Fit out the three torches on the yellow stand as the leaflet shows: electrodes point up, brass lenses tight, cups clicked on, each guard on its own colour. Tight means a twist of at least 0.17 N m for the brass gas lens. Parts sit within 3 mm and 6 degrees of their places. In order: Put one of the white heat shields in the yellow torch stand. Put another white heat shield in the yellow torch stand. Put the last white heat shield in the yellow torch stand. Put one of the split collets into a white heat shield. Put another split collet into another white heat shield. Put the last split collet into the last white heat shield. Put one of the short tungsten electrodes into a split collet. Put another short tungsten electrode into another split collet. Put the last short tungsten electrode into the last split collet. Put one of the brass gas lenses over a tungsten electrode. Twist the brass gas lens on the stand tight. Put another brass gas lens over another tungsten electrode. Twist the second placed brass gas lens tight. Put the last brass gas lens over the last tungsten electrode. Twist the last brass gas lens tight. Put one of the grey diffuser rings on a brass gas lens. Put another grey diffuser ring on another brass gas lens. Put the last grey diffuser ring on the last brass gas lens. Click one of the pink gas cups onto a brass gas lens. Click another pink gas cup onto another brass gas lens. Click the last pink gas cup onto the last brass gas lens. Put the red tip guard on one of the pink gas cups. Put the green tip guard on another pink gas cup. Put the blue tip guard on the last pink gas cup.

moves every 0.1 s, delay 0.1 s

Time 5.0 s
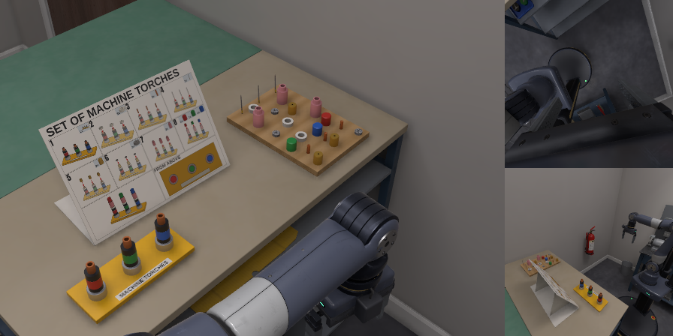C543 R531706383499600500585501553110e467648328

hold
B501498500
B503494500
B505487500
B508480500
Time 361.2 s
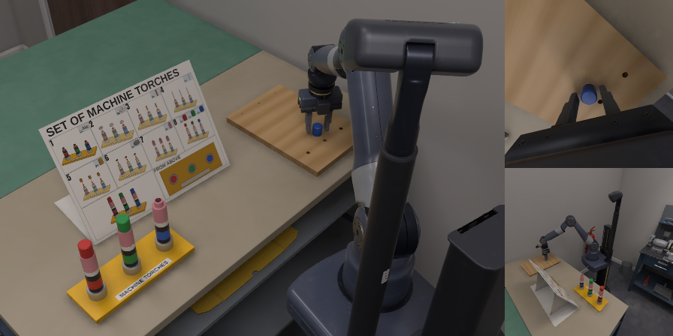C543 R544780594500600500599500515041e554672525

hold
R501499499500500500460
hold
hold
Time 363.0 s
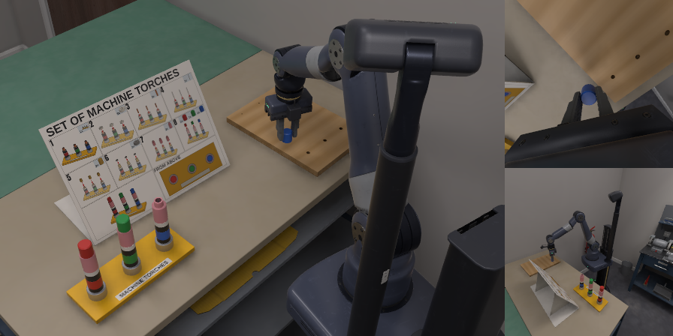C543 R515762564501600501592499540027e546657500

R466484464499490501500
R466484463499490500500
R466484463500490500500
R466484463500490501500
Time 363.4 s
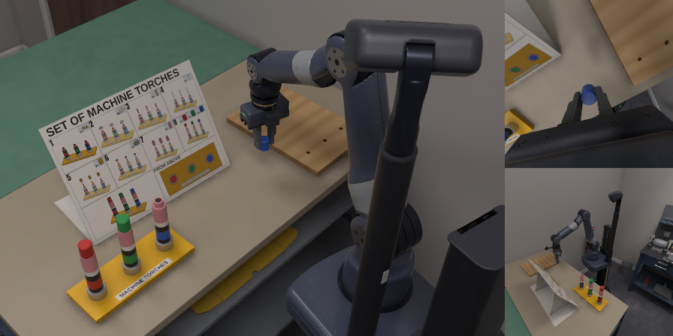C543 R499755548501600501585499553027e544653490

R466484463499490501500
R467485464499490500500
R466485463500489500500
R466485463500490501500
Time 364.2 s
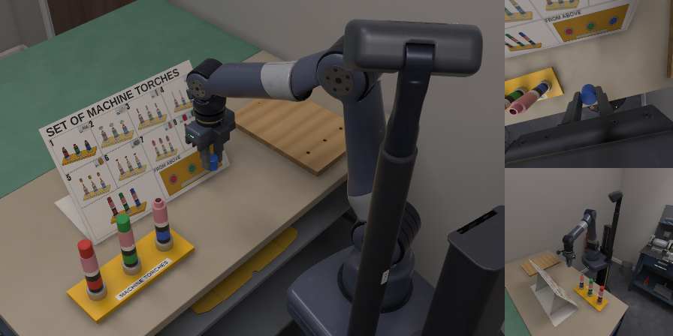C543 R470743518500600501566499575027e537652478

R465488463500490501500
R466490464499491500500
R467492464499493500500
R471495468500495500500
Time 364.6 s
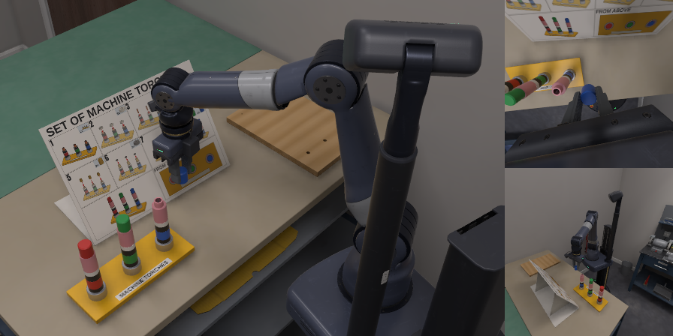C543 R454739502501600500554499584027e530655474

R480501478
R489504488499500501500
R496503496
hold
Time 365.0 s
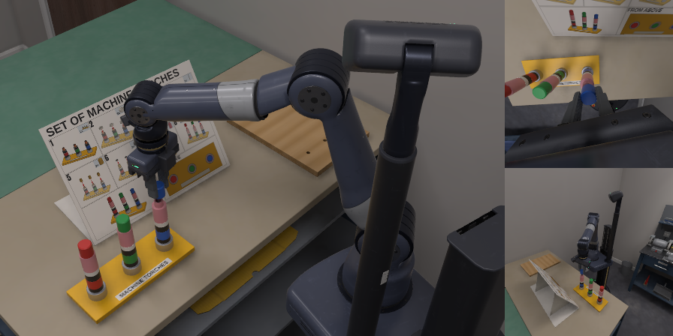C543 R446739493500600500552500585027e525656473

R501500500
hold
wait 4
R502501501
R502503501
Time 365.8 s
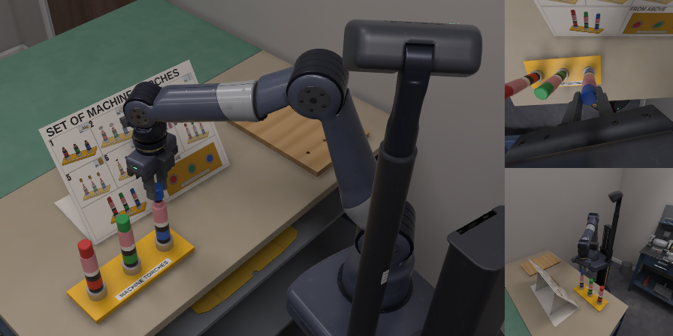C543 R446740493500600500552500585027e525656473

R501504501
R501505500
R502505500
R502504500
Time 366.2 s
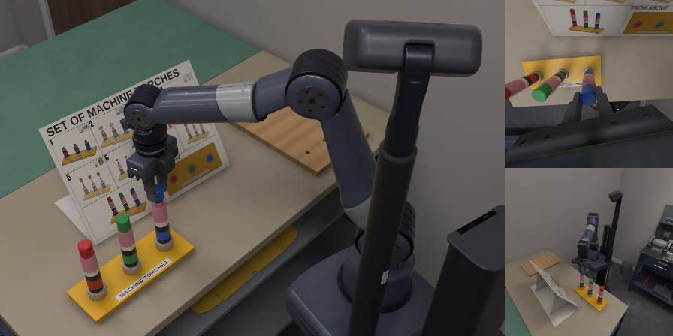C543 R446742493500600500552500585027e525657473

R501504500
R501504500
R502504500
R502505501
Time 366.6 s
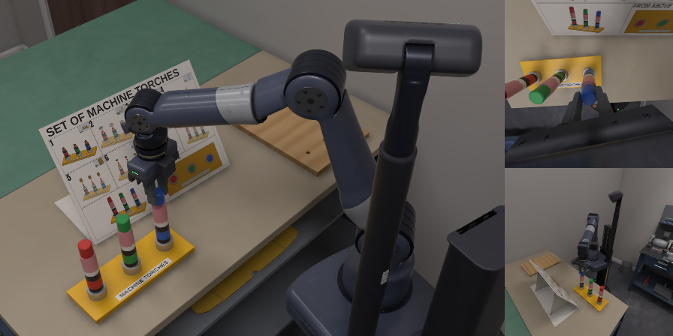C543 R446744493500600500552500585027e524657473

R501505501
R501504500
R501503500
R501502500
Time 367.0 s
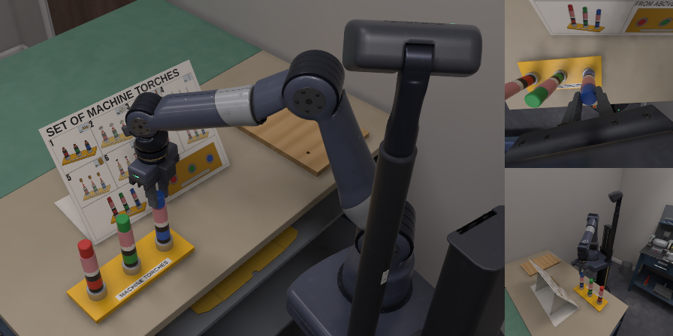C543 R446746493500600500552500585027e523657473

hold
hold
R502501500500500500511
hold
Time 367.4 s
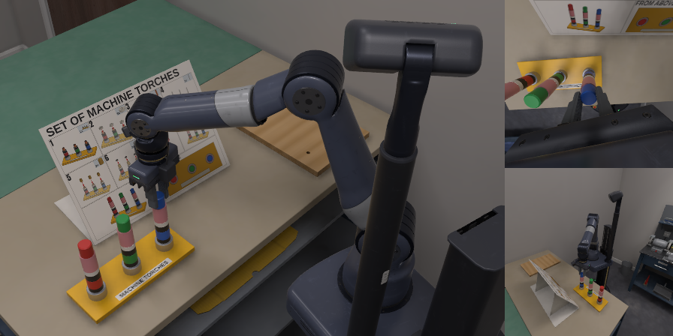C543 R446747493500600500552500585032e523657473

hold
hold
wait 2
R501496501500500500522
R501490501
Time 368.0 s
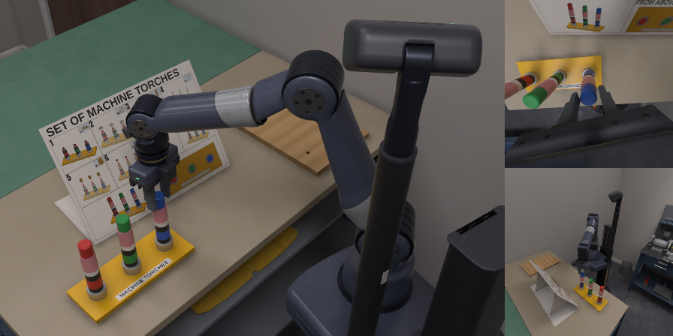C543 R446746493500600500552500585039e523657473

R501481500
R502470500
R505463499
R509459498
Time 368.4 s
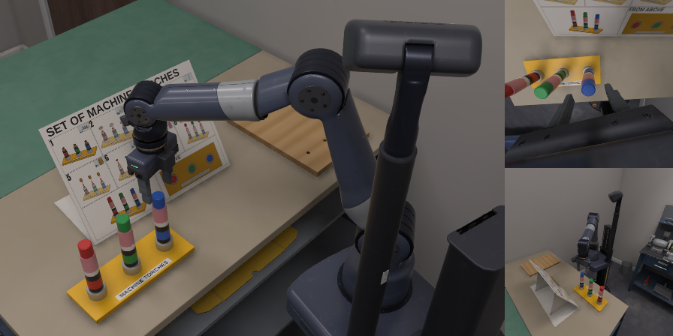C543 R447735493500600500552500585060e527655473

R514462497
R518470496
R519478496
R516486497
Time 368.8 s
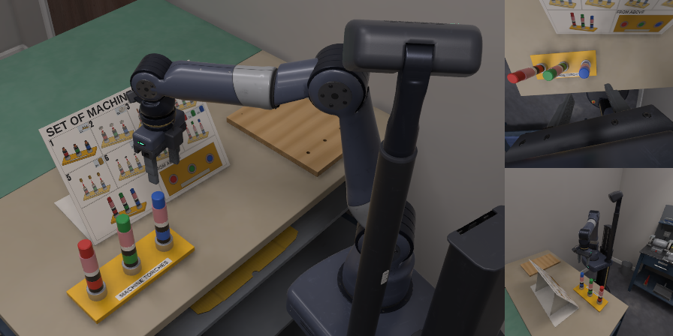C543 R453721491500600500552500585060e536652470

R510492498
hold
R502499500
hold
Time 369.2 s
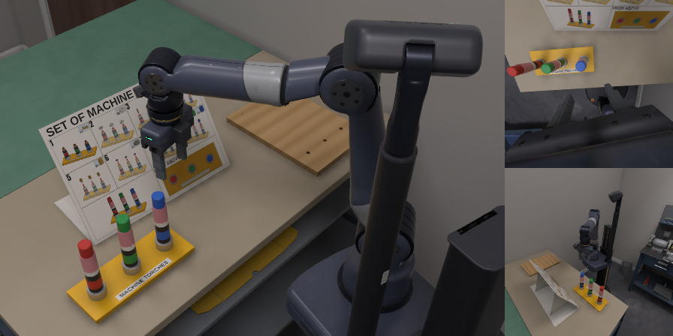C543 R456719491500600500552500585060e538651470

hold
hold
hold
hold
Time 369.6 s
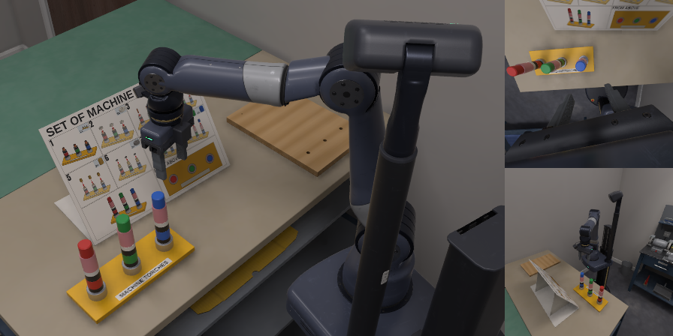C543 R456719491500600500552500585060e538651470

hold
hold
hold
hold
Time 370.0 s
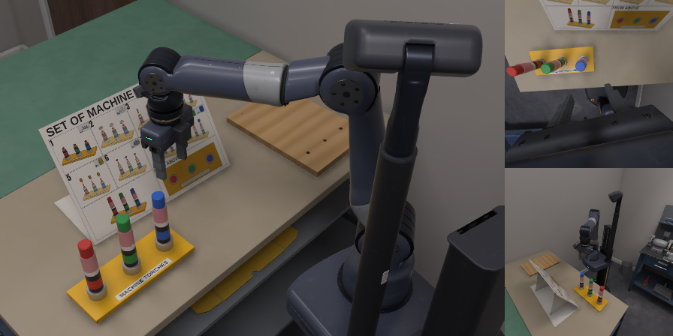C543 R456719491500600500552500585060e538651470

done
